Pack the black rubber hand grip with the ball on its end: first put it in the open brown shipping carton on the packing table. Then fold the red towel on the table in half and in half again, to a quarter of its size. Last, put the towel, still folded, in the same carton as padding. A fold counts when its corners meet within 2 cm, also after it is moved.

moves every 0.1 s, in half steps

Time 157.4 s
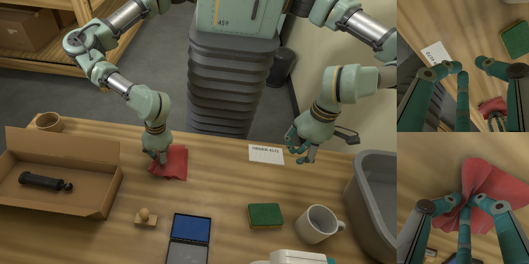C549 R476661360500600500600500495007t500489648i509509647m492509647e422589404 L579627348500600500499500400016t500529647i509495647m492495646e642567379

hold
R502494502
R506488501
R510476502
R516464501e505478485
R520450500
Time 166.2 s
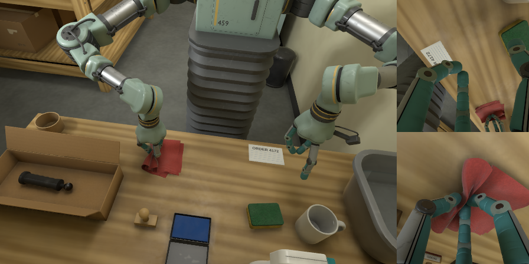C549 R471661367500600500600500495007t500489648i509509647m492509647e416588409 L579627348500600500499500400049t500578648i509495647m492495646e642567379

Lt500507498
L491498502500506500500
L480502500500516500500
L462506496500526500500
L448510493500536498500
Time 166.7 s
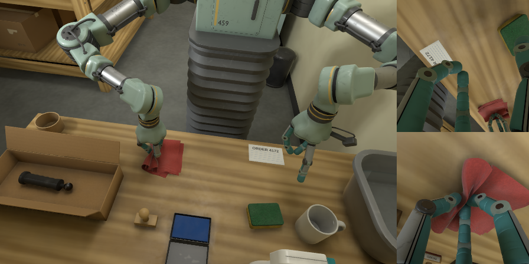C549 R471661367500600500600500495007t500489648i509509647m492509647e416588409 L576627347500600500492500400054t500585646i509495647m492495646e640567378

L438512493500542498500
L436512492500546498500
L434512492500548500500
L434512492502548500500
L434512494502548500500
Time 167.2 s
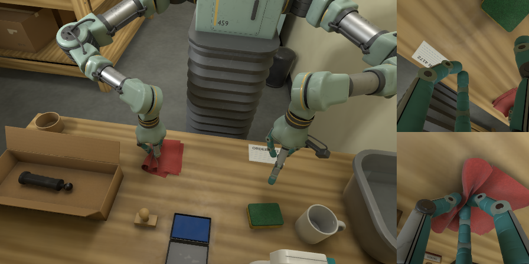C549 R470661367500600500600500495007t500489648i509509647m492509647e416588409 L563630345501600501461501408054t500585646i509495647m492495646e628567372

L436512492502548500500
L436514492500546500500
L436514492500546500500
L436516494500546500500
L436516494500548500500
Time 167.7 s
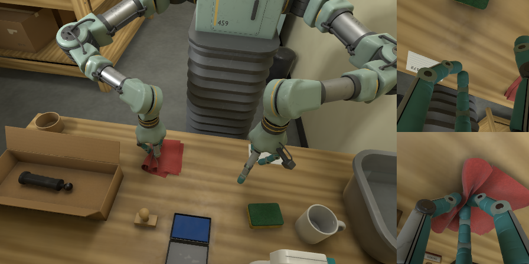C549 R470661367500600500600500495007t500489648i509509647m492509647e416588409 L549634343501600502433502426054t500585646i509495647m492495646e614567367

L436518494500548500500
L437518496500548500500
L437520496500546500500
L437520498500546500500
L437522496500546500500
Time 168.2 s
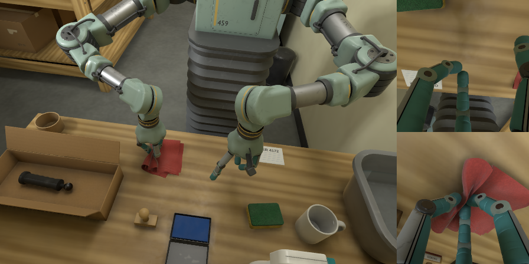C549 R470661367500600500600500495007t500489648i509509647m492509647e416588409 L536638342503600502412503453054t500585646i509495647m492495646e600568364

L437522498500548500500
L439522497498548498500
L439520499498548498500
L439520497498546500500
L439522497500546500500
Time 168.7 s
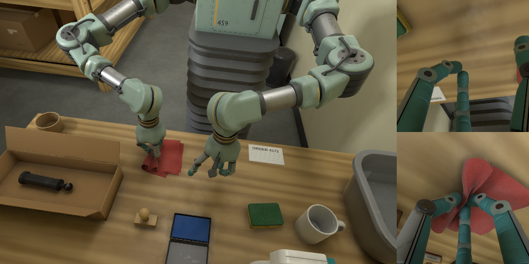C549 R470661367500600500600500495007t500489648i509509647m492509647e416588409 L523643341504600500401504485054t500585646i509495647m492495646e585569364

L437526498500546500500
L437530498500548500500
L435536498500548500500
L435544498500546500500
L438544501498542500500
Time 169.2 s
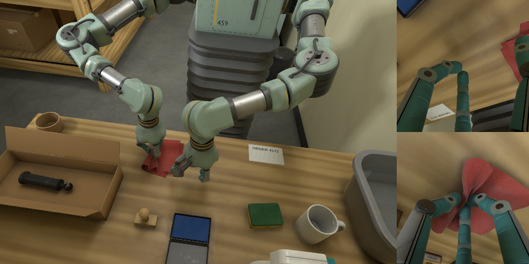C549 R470661367500600500600500495007t500489648i509509647m492509647e416588409 L509650339505600500402505519054t500585646i509495647m492495646e569573367

L449540501498536500500
L463526500498526500500
L481514502
hold
hold
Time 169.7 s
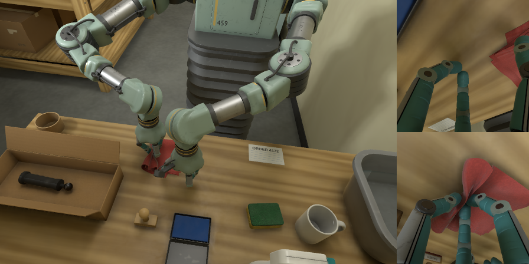C549 R470661367500600500600500495007t500489648i509509647m492509647e416588409 L501656339505600498407505535054t500585646i509495647m492495646e560576370

hold
hold
hold
L505496503
L508496502
hold
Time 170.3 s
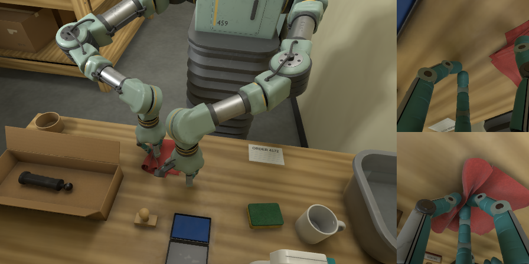C549 R470661367500600500600500495007t500489648i509509647m492509647e416588409 L502656339505600498407505535054t500585646i509495647m492495646e560576370

hold
hold
hold
L500514502
L496530501
L497540503
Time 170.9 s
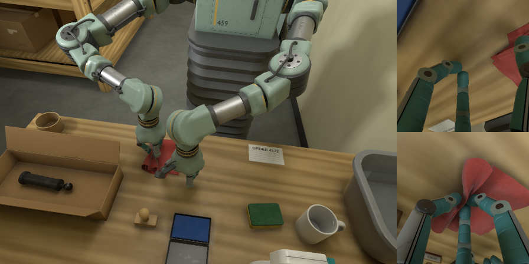C549 R470661367500600500600500495007t500489648i509509647m492509647e416588409 L502657339505600498407505535054t500585646i509495647m492495646e559578371

L499536504
L502524502
L503514503
L505506503
L510502502
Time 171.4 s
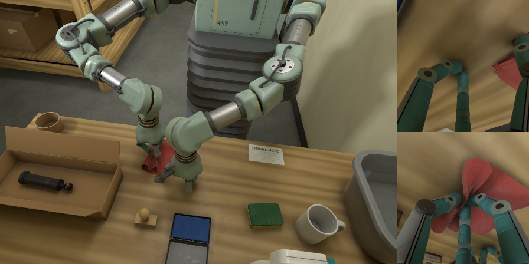C549 R470661367500600500600500495007t500489648i509509647m492509647e416588409 L501663339505600498407505535054t500585646i509495647m492495646e558581372

L516502501
L524500501
L531500501t500499501
L537498500
L537498500t500498501e528508492
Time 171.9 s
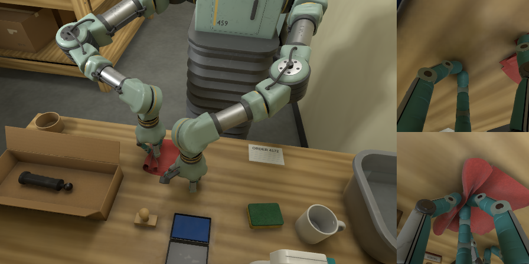C549 R470661367500600500600500495007t500489648i509509647m492509647e416588409 L505664339504600498407504535056t500588645i509495647m492495646e562581370

L535498499
L527500500
L520500500
hold
hold
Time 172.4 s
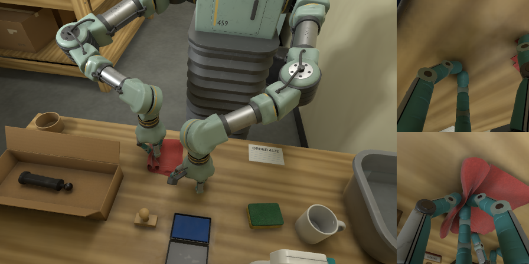C549 R470661367500600500600500495007t500489648i509508647m492509647e416588409 L509664338504600498407505535056t500589644i509495647m492495646e567582369

hold
L506498501
hold
hold
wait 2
Rt500490498
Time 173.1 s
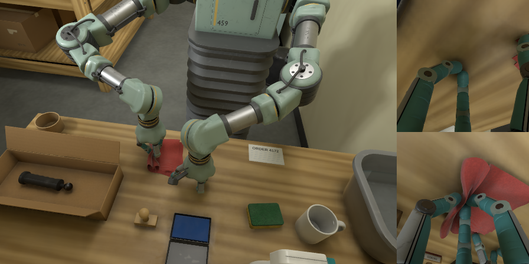C549 R470661367500600500600500495008t500488648i509508647m492509647e416588409 L510664338504600498407505535056t500589644i509495647m492495646e568582369

Rt500487499
Rt500485500
Rt500480501
Rt500478501
Rt500478500
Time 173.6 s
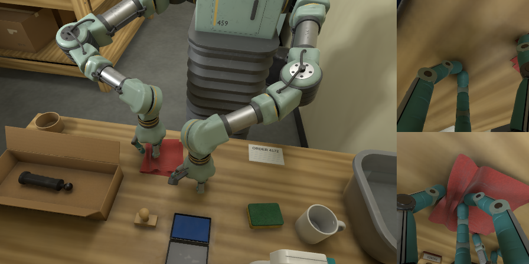C549 R470661367500600500600500495025t500459648i509505647m491505647e416588409 L510664338504600498407505535056t500588645i509495647m492495646e568582369

Rt500481499
hold
Rt500494499
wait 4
R504496501
hold
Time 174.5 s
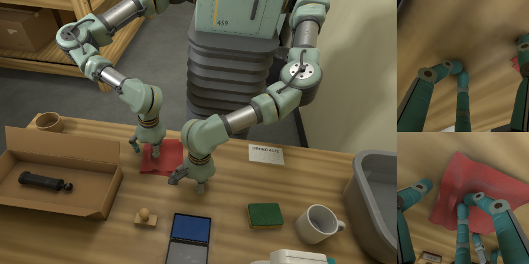C549 R470661367500600500600500495035t500444647i509505647m491505647e416588409 L510664338504600498407505535056t500588645i509495647m492495646e568582369

hold
hold
R502496502 L503474503
R502492502 L507452504500496500500
R502488502 L518440502500484500500
R502482502 L530446504500470500500
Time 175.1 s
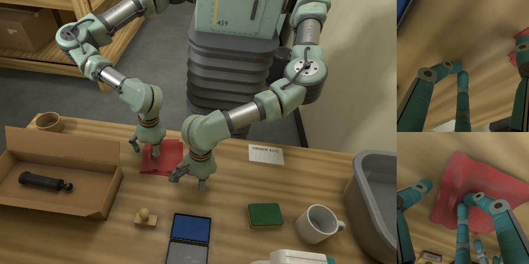C549 R470660366500600500600500495035t500444647i509505647m491505647e416587409 L511658338504600498406505533055t500586646i509495647m492495646e570578367

R503478503 L540458503500458500500
R503472503 L544466504500452502500
R504468501 L547470502500450502500
R507464497500500502500 L546472504500450502500
R512466490499498504500 L546470504500450502500
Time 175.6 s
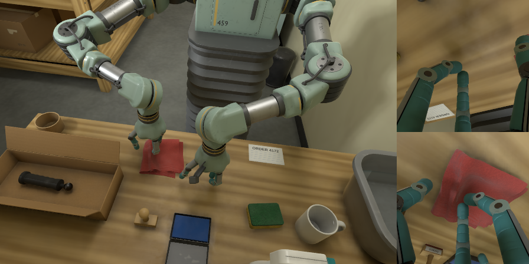C549 R471655366500600500600500495035t500444647i509505647m491505647e416585408 L519651338504600500400504501055t500586646i509495647m492495646e580574365

R522470482501498506500 L546470504500450500500
R530480476500498508500 L547470502500450500500
R535488471502498511500 L547472502500452500500
R538496467502498511500 L547472502500452502500
R538498467502498511500 L546472504500452502500
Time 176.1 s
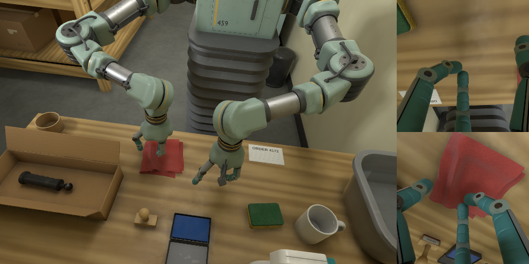C549 R476652361494600501600506496035t500444647i509505647m491505647e422582401 L528646339503600501406503467055t500586646i509495647m492495646e590572364

R538500467502498511500 L546472504500450502500
R538500467501498513500 L547472508500450502500
R537500469501498513500 L549472511500450502500
R535500469500498510500 L550474513500452500500
R533502472500498508500 L550476513500452500500
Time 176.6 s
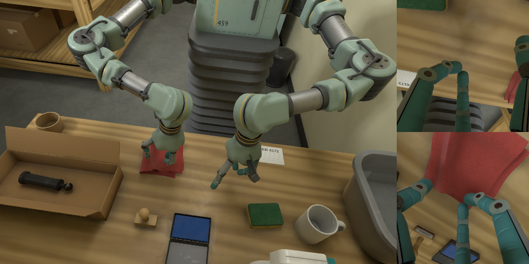C549 R483652354486599502599514498035t500444647i509505647m491505647e433581392 L538641340502600501423502436055t500586646i509495647m492495646e602570365

R530504474501498506500 L552476515500452500500
R525508479 L551476517500450502500e551506509
R520508482499500504500 L551476517500450502500e553508512
R517510487 L551478519500450500500e550508513
R514508491 L551478517498452500500
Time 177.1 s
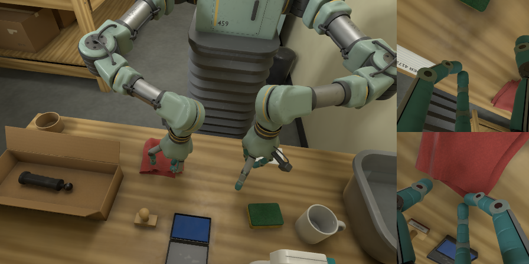C549 R488654350483599502599517498035t500444647i509505647m491505647e441582387 L547637342501600501447501415055t500586646i509495647m492495646e613571367

R510506494 L551478519498452500500
R505504497 L550478517498452500500
L549478519500450500500
L548476517500452500500
L542480515500458500500
